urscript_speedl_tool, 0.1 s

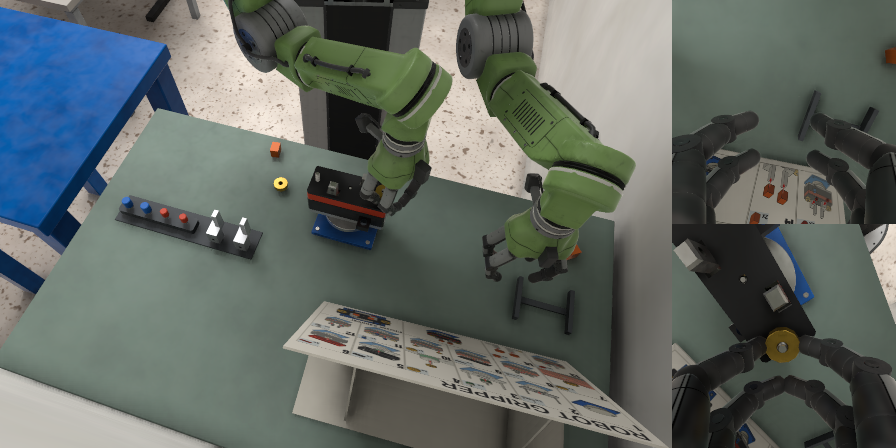R 92 676 422, 0 100 0, 73 0 68, 22, tips 18 -20 147, 18 18 146, -18 6 142, -18 -6 142. L 284 693 303, 0 100 0, 100 0 -4, 42, tips 18 29 146, 18 -29 147, -18 -29 146, -18 29 146. Base. Camera 1603, 0 88 48, 100 1 0

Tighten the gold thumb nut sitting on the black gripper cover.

speedl(in_tool([0.004, -0.041, -0.001, -0.01, 0.00, 2.21]), a=5) # right
rq_move(239) # right
set_thumb([-0.001, -0.011, 0.006]) # right
set_index([0.000, 0.014, 0.011]) # right
set_middle([0.000, 0.020, 0.006]) # right
set_ring([0.000, -0.014, 0.006]) # right
speedl(in_tool([0.000, 0.000, 0.000, 0.00, 0.00, 0.00]), a=5) # left
rq_move(170) # left
set_thumb([0.000, 0.000, 0.000]) # left
set_index([0.000, 0.000, 0.000]) # left
set_middle([0.000, 0.000, 0.000]) # left
set_ring([0.000, 0.000, 0.000]) # left
set_base([0.000, 0.000, 0.00])
